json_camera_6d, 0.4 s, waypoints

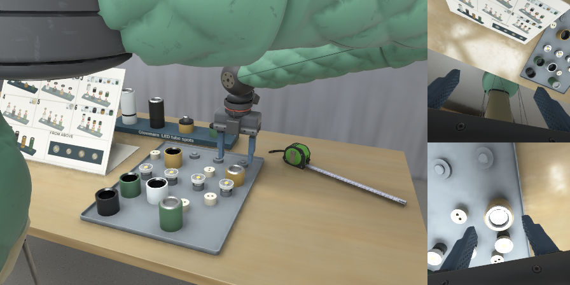R 57 34 929, -2 90 43, 94 16 -29, 67. L -438 -343 780, -2 90 43, 99 8 -14, 110. Camera 511, 1 -90 -43
{"right": {"position": [0.057, 0.034, 0.929], "rotation": [0.328, -0.402, 0.855, 0.945, 0.155, -0.289], "gripper": 0.067}, "left": {"position": [-0.438, -0.343, 0.780], "rotation": [0.163, -0.417, 0.894, 0.986, 0.085, -0.141], "gripper": 0.110}}

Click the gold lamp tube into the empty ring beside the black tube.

{"right": {"position": [0.057, 0.077, 0.950], "rotation": [0.327, -0.402, 0.855, 0.945, 0.155, -0.288], "gripper": 0.067}, "left": {"position": [-0.438, -0.343, 0.780], "rotation": [0.163, -0.418, 0.894, 0.986, 0.084, -0.141], "gripper": 0.110}}
